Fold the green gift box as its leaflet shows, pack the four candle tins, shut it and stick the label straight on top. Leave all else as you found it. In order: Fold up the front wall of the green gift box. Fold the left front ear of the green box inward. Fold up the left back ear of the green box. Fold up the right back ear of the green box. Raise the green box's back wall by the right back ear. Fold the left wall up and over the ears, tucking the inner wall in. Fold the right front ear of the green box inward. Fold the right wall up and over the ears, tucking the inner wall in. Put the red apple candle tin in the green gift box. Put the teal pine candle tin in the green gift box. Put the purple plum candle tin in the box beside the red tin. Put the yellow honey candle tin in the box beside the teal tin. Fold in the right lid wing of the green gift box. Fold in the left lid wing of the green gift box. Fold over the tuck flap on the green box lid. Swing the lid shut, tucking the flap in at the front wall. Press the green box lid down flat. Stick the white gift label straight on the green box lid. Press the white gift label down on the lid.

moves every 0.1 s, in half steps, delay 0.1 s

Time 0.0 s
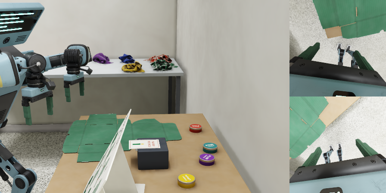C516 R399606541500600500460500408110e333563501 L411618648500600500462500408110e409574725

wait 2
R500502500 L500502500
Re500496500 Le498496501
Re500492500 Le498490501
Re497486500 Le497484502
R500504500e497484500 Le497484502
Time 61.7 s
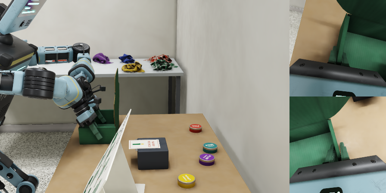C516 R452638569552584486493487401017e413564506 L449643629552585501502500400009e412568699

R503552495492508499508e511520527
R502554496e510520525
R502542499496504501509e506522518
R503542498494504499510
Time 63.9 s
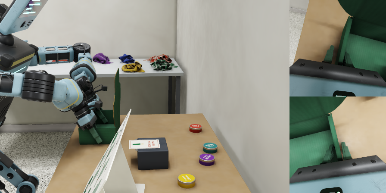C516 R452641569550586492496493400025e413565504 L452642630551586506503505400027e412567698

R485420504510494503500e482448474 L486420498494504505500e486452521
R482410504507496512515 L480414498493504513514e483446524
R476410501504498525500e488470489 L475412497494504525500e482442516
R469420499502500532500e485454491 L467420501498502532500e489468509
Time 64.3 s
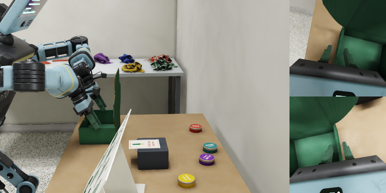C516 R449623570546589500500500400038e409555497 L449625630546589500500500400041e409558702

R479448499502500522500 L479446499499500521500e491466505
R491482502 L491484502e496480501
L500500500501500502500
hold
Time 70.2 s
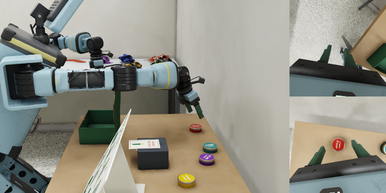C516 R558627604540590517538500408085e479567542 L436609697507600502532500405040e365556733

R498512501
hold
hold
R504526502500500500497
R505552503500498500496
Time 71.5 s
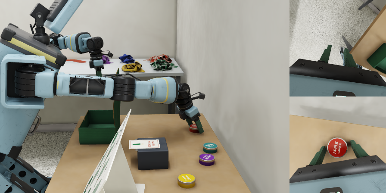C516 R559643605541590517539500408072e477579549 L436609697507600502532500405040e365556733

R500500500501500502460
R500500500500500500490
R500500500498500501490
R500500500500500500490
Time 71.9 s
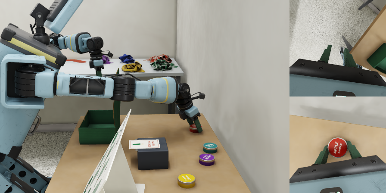C516 R559643605541590517539500408057e477579549 L436609697507600502532500405040e365556733

R500498500
R500492500500500500500
R500466500e505474496
R498446501
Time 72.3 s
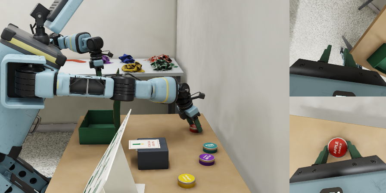C516 R559643605541590517539500408057e477578549 L436609697507600502532500405040e365556733

R500458500
hold
hold
R500500500
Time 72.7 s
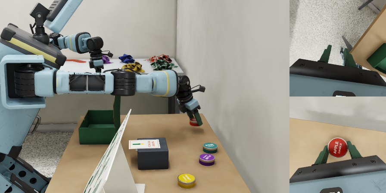C516 R559635605540590517539500408057e478573547 L436609697507600502532500405040e365556733

hold
hold
R476488460497512510500
R449476420496522518500
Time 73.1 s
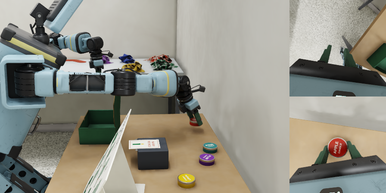C516 R558635605540590516538500408057e478573547 L436609697507600502532500405040e365556733

R440470402498522520500e508456384
R439474403498520517500e497460390
R440474405497516512500e488464392
R441472406497512510500
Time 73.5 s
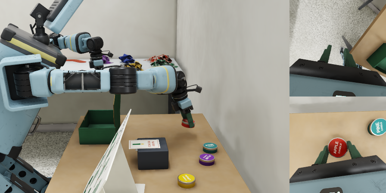C516 R546629584531595509523502403057e480565524 L436609696507600502532500405040e365556733

R441474404497512510500
R441472404498510507500
R443472405498510507500
R443472405498510507500e458484411
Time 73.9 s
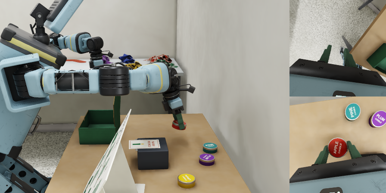C516 R534623564527596505515501401057e474560502 L436609697507600502532500405040e365556733

R443474405498510507500e452486413
R443474405498508507500e443494415
R443474405499508506500e439498420
R446476413499508506500
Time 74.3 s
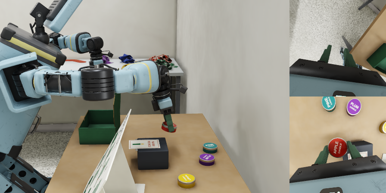C516 R522617543523597502508500400057e464558483 L436609697507600502532500405040e365556733

R465484446498506504500
R488492482
hold
hold
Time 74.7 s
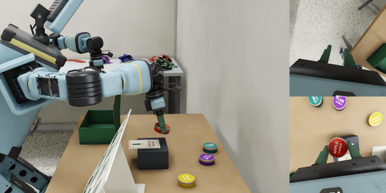C516 R516615534521598501505500400057e455558473 L436609697507600502532500405040e365556733

B499501500
B496505499
B491513498
B486521497
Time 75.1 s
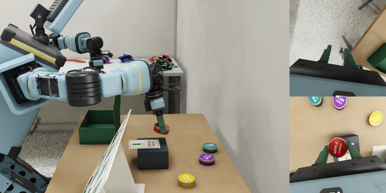C516 R515615534521598501505500400057e454558474 L435609697507600502532500405040e364556734

B482526496
B481527496
B484524496
B489516497
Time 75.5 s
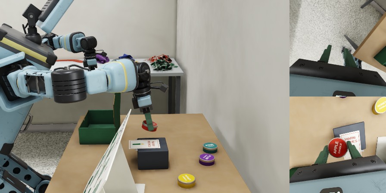C516 R503614541521598500504500400057e443558480 L425609705507600502531500405040e356556741

B495507499
hold
hold
hold
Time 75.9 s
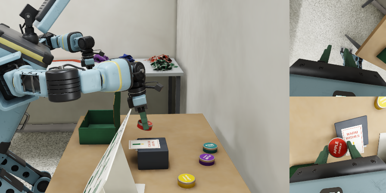C516 R500615543521598500503500400057e438558483 L423609707507600502530500405040e352556745

hold
hold
hold
hold
R467468506507494509500
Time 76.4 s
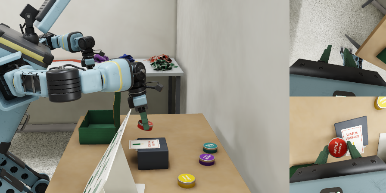C516 R500615543521598500503500400057e439558483 L423609707507600502530500405040e353556744

R432436513516490520500
R417422515520488525500
R417424515518486526500
R418426519516488526500
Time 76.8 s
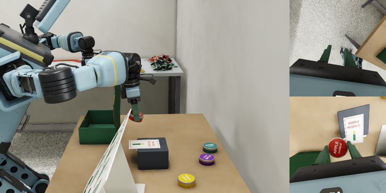C516 R488604545509599511509510401057e434557479 L423609707507600502530500405040e353556744

R417430528513492523500
R418442542509496518500e494478499
R421456558506502513500
R432474575498508507500
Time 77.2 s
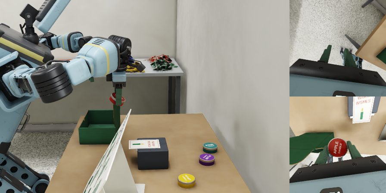C516 R471589551493598520513521403057e432554477 L423609707507600502530500405040e353556744

R443492583492514499500
R454508590485518494500
R464518593483520491500e555450579
R471528592482520487500e555446595
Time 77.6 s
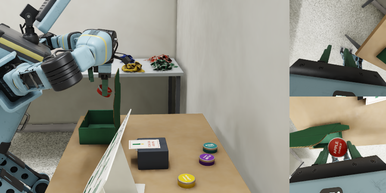C516 R458587568494599515503515401057e439547487 L423609706507600502530500405040e353556744

R475534591482520484500e552450607
R483542588484518480500e548460618
R490552587487512477500e541470623
R502562580492506473500
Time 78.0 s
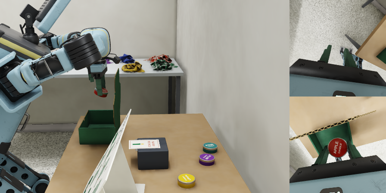C516 R452594588508600501489501401057e451536510 L423609707507600502530500405040e353557744

R515572570495498471500
R526580559498492468500
R531584549501486469500
R530590538502486473500e517538566
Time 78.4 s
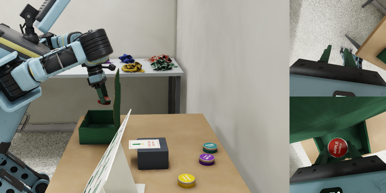C516 R455610604529596495490498401057e458536534 L423609707507600502530500405040e353556744

R524596527501490479500e516546556
R514600514501494489500e515556544
R505600503500498497508e513562533
R503578498
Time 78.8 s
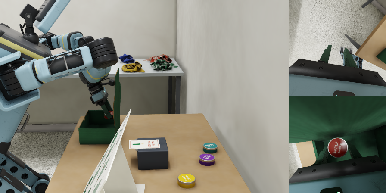C516 R459631610543590499497500400057e461546547 L423609707507600502530500405040e353556744

R500552497500500500512
R499524498
R500506500
R502500499
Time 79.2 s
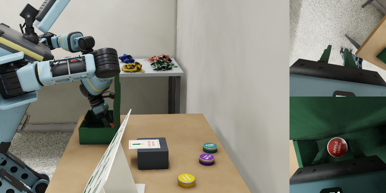C516 R459643610543590499497500400069e463555550 L423609707507600502530500405040e353556744

hold
hold
hold
R500454500
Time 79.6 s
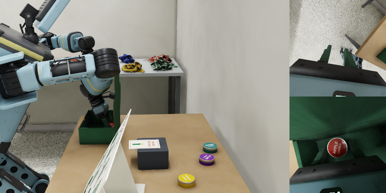C516 R459643610543590499497500400069e463555549 L423609707507600502530500405040e353556744

R499410496501500502506e489438470
R489402473500502513500
R479414448497506525508
R475426430496506534500
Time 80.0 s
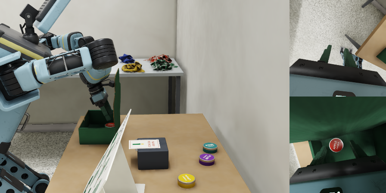C516 R458626606537593498496500400081e461545542 L423609707507600502530500405040e353557744

R473436422496504537500
R474446413499500537500
R475452405497496535500e463502379
R479460397499492534500e452510382
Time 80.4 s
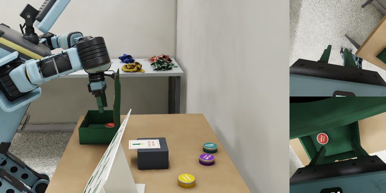C516 R452612588512599496495497400081e456540519 L423609707507600502530500405040e352556744

R482468397499490531503e449520390
R488474395500490528500
R495478394499492524500
R511486394499500511500
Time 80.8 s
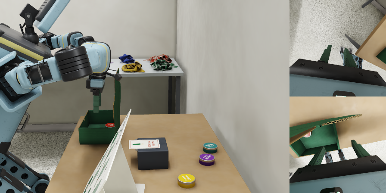C516 R449605566491600497503497400084e445545494 L423609707507600502530500405040e352556744

R530494397499506498500
R551502403500512487500
R566510412500518477500
R584516428499518476500
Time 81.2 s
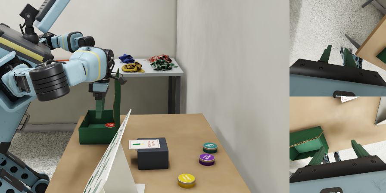C516 R457604545494600499497498400084e430554477 L423609707507600502530500405040e352556744

R597518448498514478500
R607520474498510481500
R610520494498506484500
R611520509497504487500
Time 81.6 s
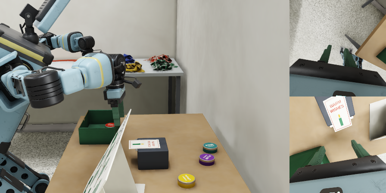C516 R475607536508600499488500401084e427558473 L423609707507600502530500405040e352556744

R611520517496502488500
R610522523496502488500e558480556
R608522524497502490500
R610520523496502488500
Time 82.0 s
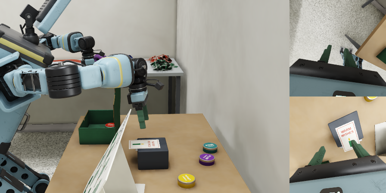C516 R501612540517599496486498401084e438555483 L423609707507600502530500405040e353557744

R610522523497500487500
R610526523498502484500
R609528521496502482500e548510570
R610530520497502480500e544512572
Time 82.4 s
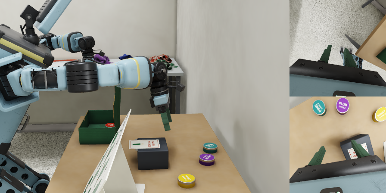C516 R525616545526596494485498401084e450556497 L423609707507600502530500405040e353557744

R609532518496504475500e538522574
R608540517495506471500e533530571
R609542515494506467500
R608544514494508464500
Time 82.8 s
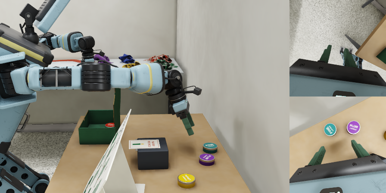C516 R548623549542590491481499402084e458560513 L423609707507600502530500405040e353556744

R600542513495506465500
R562526507497504477500
hold
hold
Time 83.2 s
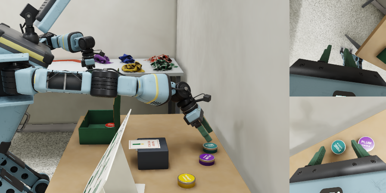C516 R565629551558580487477500403084e463569528 L423609707507600502530500405040e353556744

R500504500
hold
R501502502
R500504500500500500497
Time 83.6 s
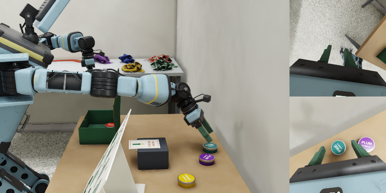C516 R565629551559580486477500403084e463570528 L423609707507600502530500405040e352556744

R500526500
R500550500500500500497
R501562502
R502558499
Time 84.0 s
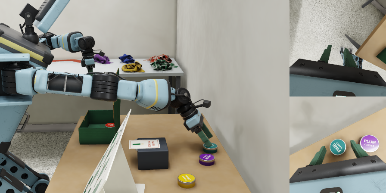C516 R565635551559580487477500403079e463573530 L423609707507600502530500405040e352556744

R500536500
R500512500
hold
R500500500498500501460
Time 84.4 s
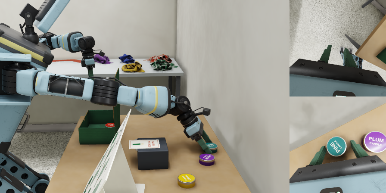C516 R565643551559580486477501403079e463578532 L423609707507600502530500405040e353556744

R500500500498500501460
R500500500500500500460
R500500500500500500460
R500500500500500500490
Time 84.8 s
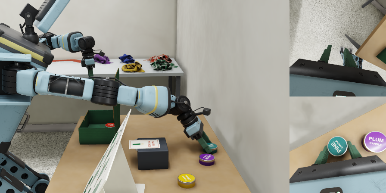C516 R565643551558580486477500403058e463578533 L423609707507600502530500405040e352556744

R500500500500500500490
R500500500500500500490
hold
R500494500
R500468500e500472487
R500444500e501456482
R500456500e500474487
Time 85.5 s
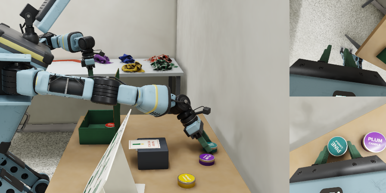C516 R565640551559580486477500403057e463576532 L423609707507600502530500405040e353556744

Re499494496
R500502500
hold
R495496497
